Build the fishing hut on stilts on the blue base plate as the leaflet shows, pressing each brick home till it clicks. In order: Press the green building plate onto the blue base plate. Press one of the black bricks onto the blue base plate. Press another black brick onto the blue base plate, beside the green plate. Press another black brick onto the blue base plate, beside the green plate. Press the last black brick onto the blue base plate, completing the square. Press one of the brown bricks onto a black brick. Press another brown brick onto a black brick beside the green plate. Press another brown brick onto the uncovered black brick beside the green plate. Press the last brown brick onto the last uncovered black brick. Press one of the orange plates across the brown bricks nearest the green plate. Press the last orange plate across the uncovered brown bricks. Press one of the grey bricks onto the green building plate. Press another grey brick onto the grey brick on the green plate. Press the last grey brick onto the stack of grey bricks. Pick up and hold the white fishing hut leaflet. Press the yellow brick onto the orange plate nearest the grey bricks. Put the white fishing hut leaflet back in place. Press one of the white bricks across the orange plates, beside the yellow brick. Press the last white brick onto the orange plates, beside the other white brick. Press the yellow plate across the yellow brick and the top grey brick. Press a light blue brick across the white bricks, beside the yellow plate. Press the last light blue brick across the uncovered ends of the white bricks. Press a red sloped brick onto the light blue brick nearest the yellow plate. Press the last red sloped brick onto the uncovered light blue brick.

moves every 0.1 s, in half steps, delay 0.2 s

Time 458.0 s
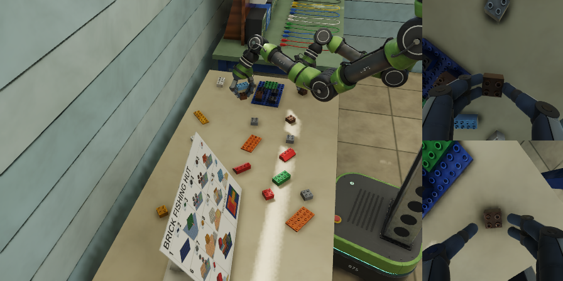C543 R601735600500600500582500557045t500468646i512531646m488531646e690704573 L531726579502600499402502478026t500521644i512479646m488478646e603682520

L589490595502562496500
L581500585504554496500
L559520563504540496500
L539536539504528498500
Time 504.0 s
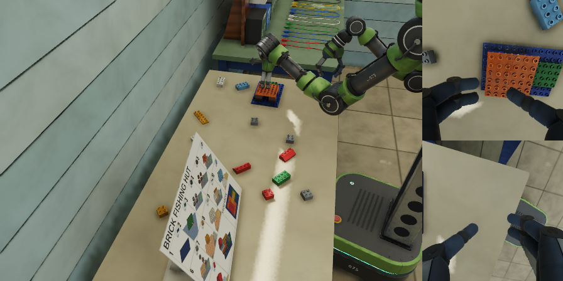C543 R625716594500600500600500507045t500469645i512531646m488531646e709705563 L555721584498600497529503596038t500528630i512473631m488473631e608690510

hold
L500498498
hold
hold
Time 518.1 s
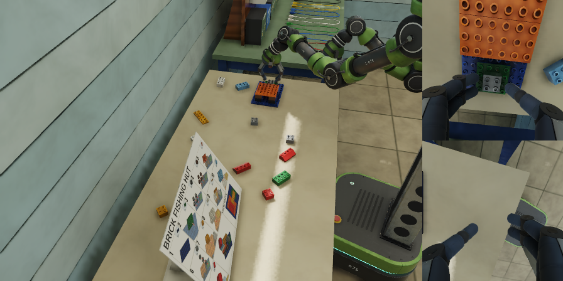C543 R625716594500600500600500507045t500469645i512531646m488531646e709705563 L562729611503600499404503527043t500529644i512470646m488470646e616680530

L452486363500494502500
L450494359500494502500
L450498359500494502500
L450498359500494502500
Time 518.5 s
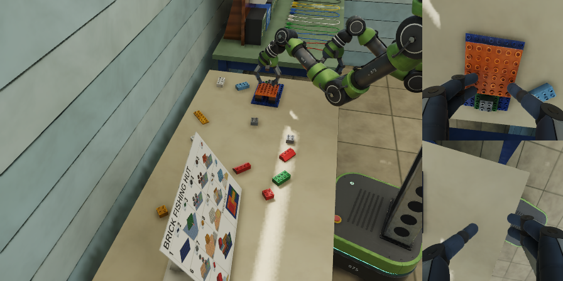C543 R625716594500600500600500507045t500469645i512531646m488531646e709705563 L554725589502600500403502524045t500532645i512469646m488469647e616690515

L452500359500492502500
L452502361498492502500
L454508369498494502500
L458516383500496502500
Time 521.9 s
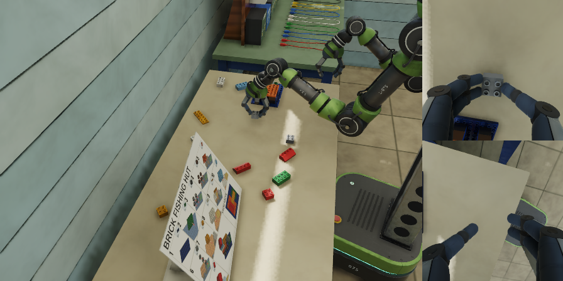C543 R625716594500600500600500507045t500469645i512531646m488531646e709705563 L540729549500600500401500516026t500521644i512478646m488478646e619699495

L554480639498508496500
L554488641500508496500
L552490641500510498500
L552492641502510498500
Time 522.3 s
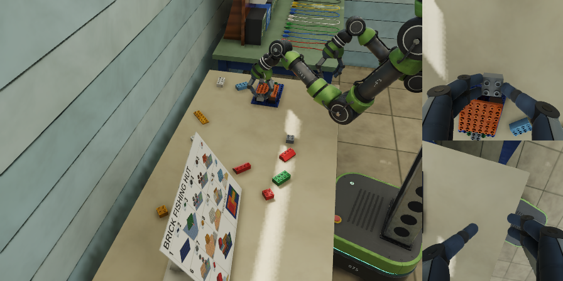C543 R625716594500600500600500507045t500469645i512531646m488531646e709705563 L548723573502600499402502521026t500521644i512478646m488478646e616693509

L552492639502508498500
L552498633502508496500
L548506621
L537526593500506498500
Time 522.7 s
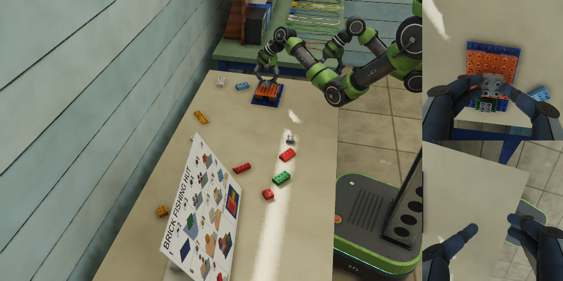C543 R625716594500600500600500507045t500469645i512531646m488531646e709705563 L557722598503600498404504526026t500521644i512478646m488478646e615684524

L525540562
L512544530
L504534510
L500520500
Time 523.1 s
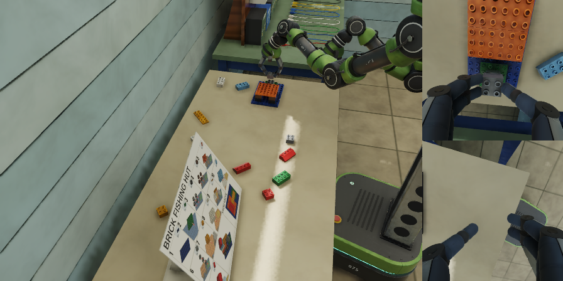C543 R625716594500600500600500507045t500469645i512531646m488531646e710705563 L563727615505600497405505529026t500521644i512478646m488478646e615677533

L500508496
L500502496502500500500
hold
hold
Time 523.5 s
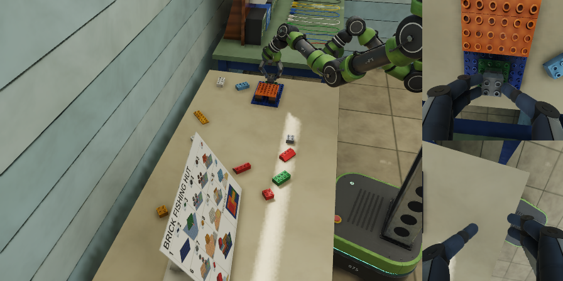C543 R625716594500600500600500507045t500469645i512531646m488531646e710705563 L563731615505600498405505529026t500521644i512478646m488478646e615677533

L502502498
L502506498498500502500t500481493
L502508496
L502506494
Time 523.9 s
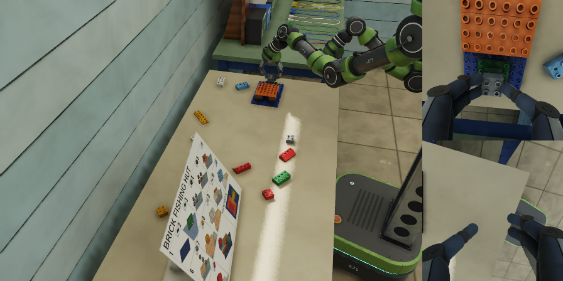C543 R625716594500600500600500507045t500469645i512531646m488531646e710705563 L563731615505600499405505529026t500521644i512478646m488478646e616677533

L502502496
L504502498
L502502500
L502502502
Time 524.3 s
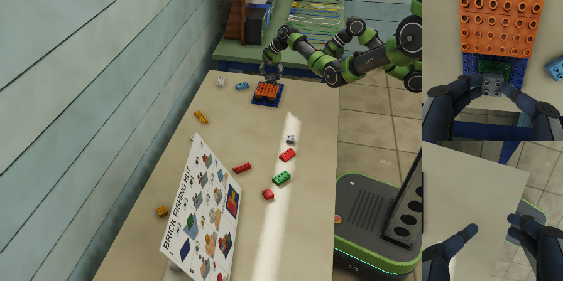C543 R625716594500600500600500507045t500469645i512531646m488531646e710705563 L564732615504600498405504529026t500521644i512478646m488478646e616677533

L498500502
hold
L496502498
L498502494
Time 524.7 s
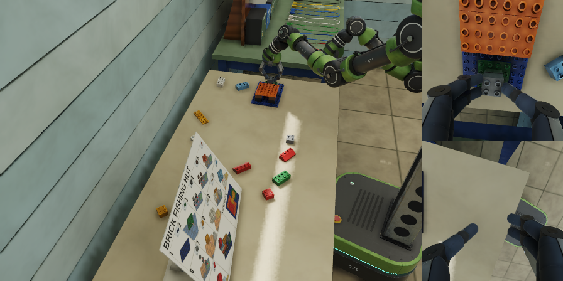C543 R625716594500600500600500507045t500469645i512531646m488531646e709705563 L564732615504600497405504529026t500521644i512478646m488478646e616677534

hold
L502504496
L502512496
L502518496
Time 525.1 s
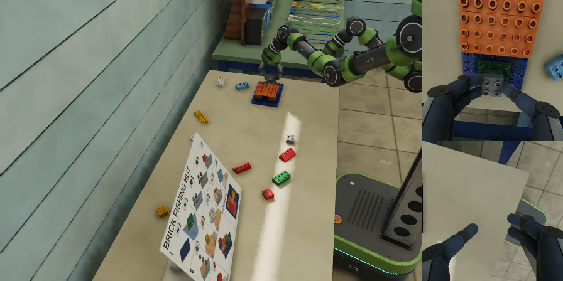C543 R625716594500600500600500507045t500469645i512531646m488531646e709705563 L563732615504600498405504529026t500521644i512478646m488478646e615677533

L502522496
L502524496
hold
Lt500480492
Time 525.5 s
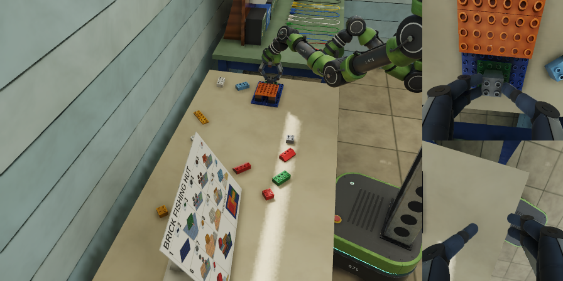C543 R625716594500600500600500507045t500469645i512531646m488531646e709705563 L563733615504600498405504529025t500521644i512478646m488478646e615677534

L502520496
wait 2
L504510496t500490497i500509498m500509498
L504500496t500501500i500501500m500501500
L504498496t500501500i500499500m500499500
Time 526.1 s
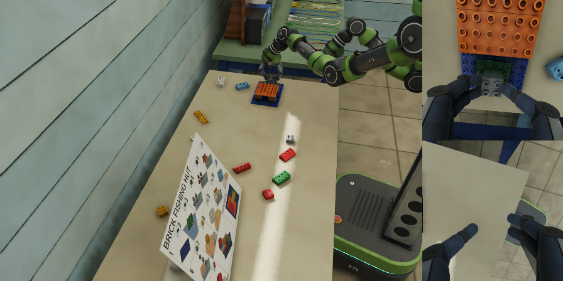C543 R625716594500600500600500507045t500469645i512531646m488531646e709705563 L563733615504600498405504529026t500520643i512478646m488478646e615677534

L502494496t500502500i500497500m500497500
L502480496t500503500i500496500m500496500
L504464488t500506501i500494500m500493500
L505454452t500507501
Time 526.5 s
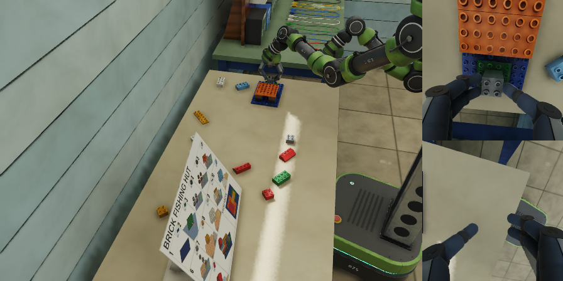C543 R625716594500600500600500507045t500469645i512531646m488531646e709705563 L563732615504600497405505529032t500524644i512475646m488475646e616677533

L509460408500498500500t500506501i500496500
L510474372
L514490352500496502500
L514500342500496502500
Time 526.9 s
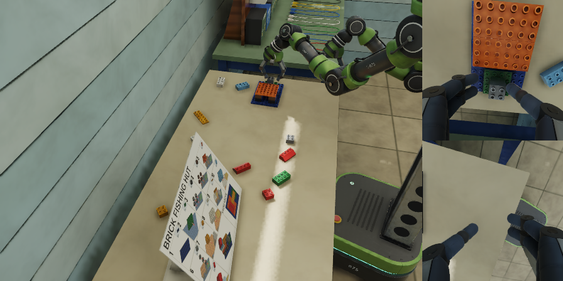C543 R625716594500600500600500507045t500469645i512531646m488531646e709705563 L565725603504600498404504529044t500531645i512470646m488469646e619686523

L514506340500496502500
L514506342500496502500
L514508342500496502500
L514508342500496502500
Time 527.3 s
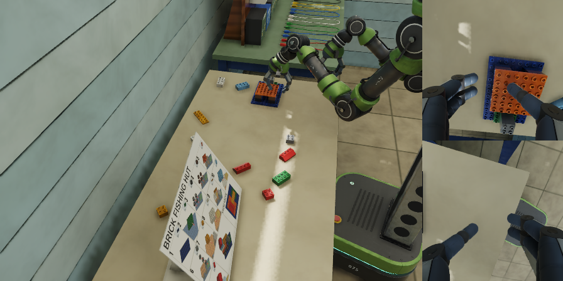C543 R625716594500600500600500507045t500469645i512531646m488531646e709705563 L567726575502600499404502526045t500531645i512469646m488469646e626699502

L514508342
L514506342500496502500
L516506344
L514508350500496502500
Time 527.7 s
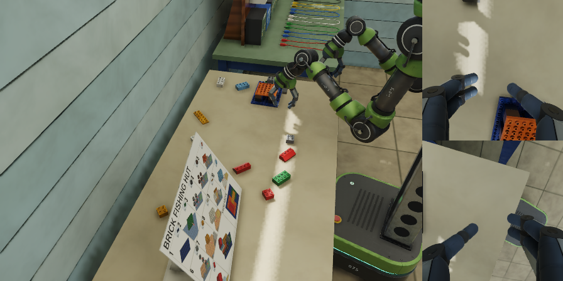C543 R625716594500600500600500507045t500469645i512531646m488531646e709705563 L569727547501600500403501524045t500531645i512469646m488469646e637705482

L514512360498496502500
L512520382
L509526408
L505532446
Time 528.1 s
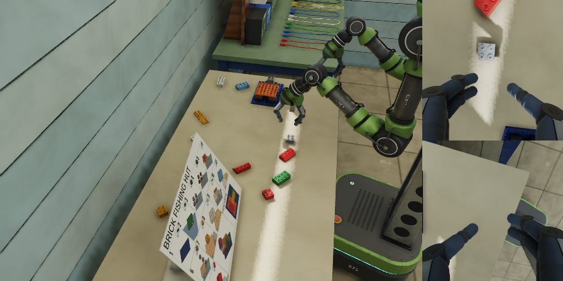C543 R625716594500600500600500507045t500469645i512531646m488531646e709705563 L572729522500600501402500522045t500531645i512469646m488469646e652705467

L504530474
L504522492500500500500
L502510498
hold
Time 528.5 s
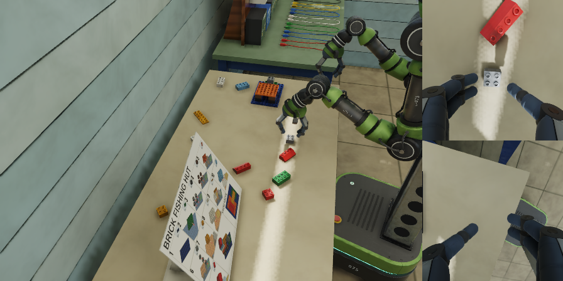C543 R625716594500600500600500507045t500469645i512531646m488531646e709705564 L572735514500600500402500522045t500531645i512469646m488469646e657704464

hold
L502512500500498500500
L502526502
L502530502
L502524500
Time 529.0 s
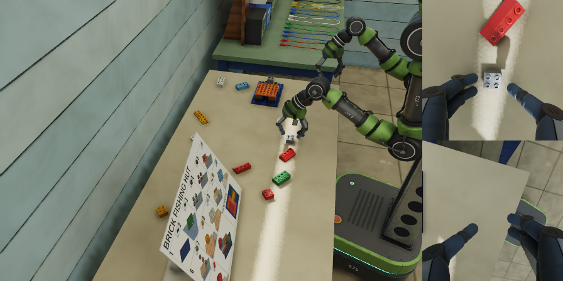C543 R625716594500600500600500507045t500469645i512531646m488531646e709705564 L572736515500600500402500521045t500531645i512469646m488469646e658704464

L502514498500500502500
hold
hold
hold
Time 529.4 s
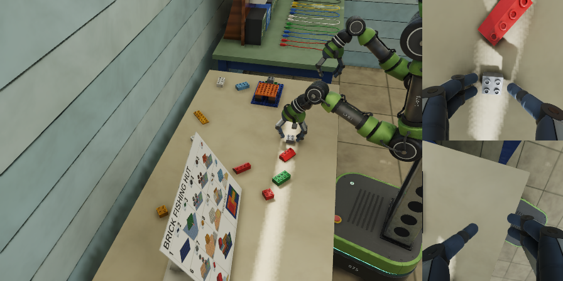C543 R625716594500600500600500507045t500469645i512531646m488531646e709705564 L572740515500600500402500521045t500531645i512469646m488469646e659704463

Lt500497500i500503500m500504500
Lt500489500i500511500m500512500
hold
Lt500498500i500501500m500502500
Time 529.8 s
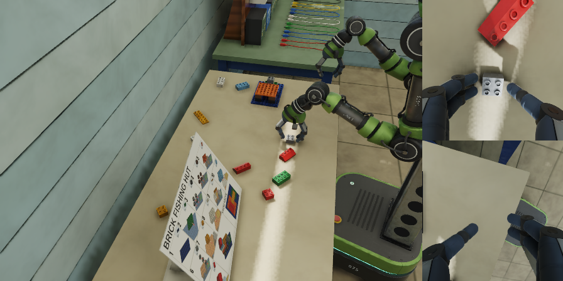C543 R625716594500600500600500507045t500469645i512531646m488531646e709705564 L572740515500600500402500521038t500528645i512473646m488473646e659704463

Lt500492497i500506498m500506498
Lt500483494i500513496m500513496
L502496500t500478491i500517494m500517494
L502484500t500481492m500517494
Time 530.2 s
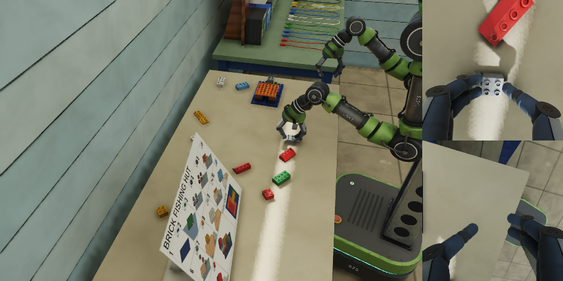C543 R625716594500600500600500507045t500469645i512531646m488531646e709705564 L572740515500600500402500521027t500522644i512477646m488478646e659704463

L500466504t500480492i500518495m500518494
L498444524
L497430552
L493436590500502498500i500518494
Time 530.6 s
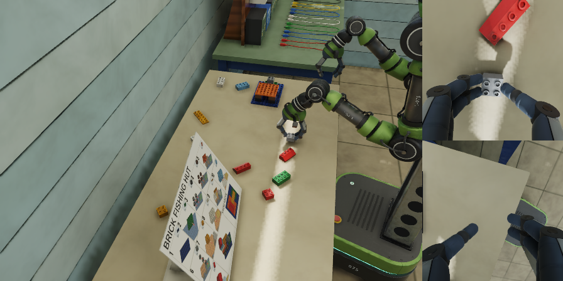C543 R625716594500600500600500507045t500469645i512531646m488531646e709705564 L572736516499600500402499521026t500521644i512478646m488478646e657704464

L490454620
L488472638500504496500
L488482642
L490484644500504498500
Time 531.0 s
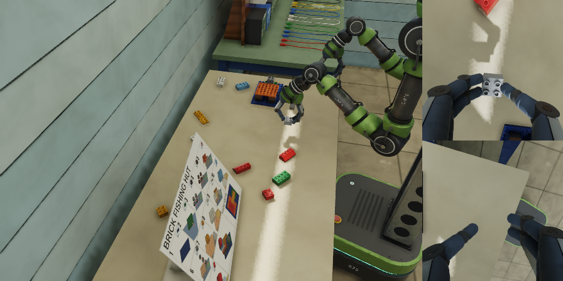C543 R625716594500600500600500507045t500469645i512531646m488531646e709705564 L570727535500600500402501522026t500521644i512478646m488478646e643705475

L490484644500504498500
L490484642500504498500
L488486642500504498500
L488486642502504498500
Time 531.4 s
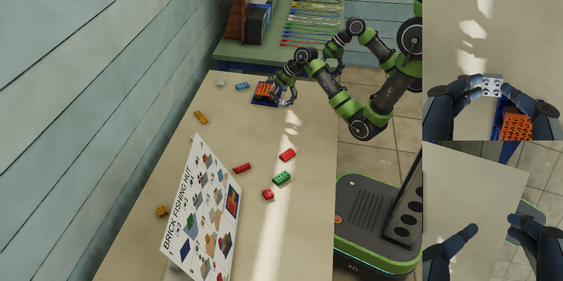C543 R625716594500600500600500507045t500469645i512531646m488531646e709705563 L568724561502600499403502525026t500521644i512478646m488478646e630702493

L488486642502504498500
L488486642502504498500
L488486642502504498500
L490490634
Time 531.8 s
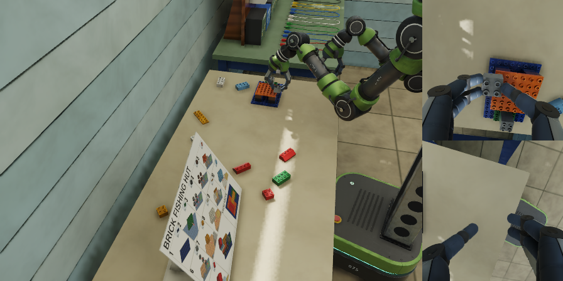C543 R625716594500600500600500507045t500469645i512531646m488531646e709705563 L566722587504600498404504527026t500521644i512478646m488478646e622693512

L490494622502504500500
L491506600
L493516576502502500500
L497524544
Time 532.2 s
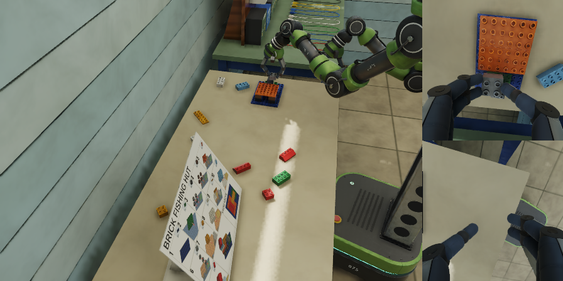C543 R625716594500600500600500507045t500469645i512531646m488531646e710705563 L564721610505600498404505529026t500521644i512478646m488478646e616681530

L498524518
L500518502t500481493i500518493
hold
hold
